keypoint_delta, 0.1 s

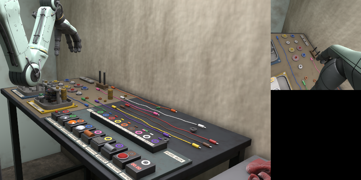R -347 205 1436, 0 100 0, 38 0 93, 115, tips 19 -13 148, 27 125 149, 5 126 150, -16 126 145. Base. Camera 476, 1 27 96, 100 -2 0

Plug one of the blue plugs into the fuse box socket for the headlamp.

R500500500502500504499500496i498500500m500482499r500490501
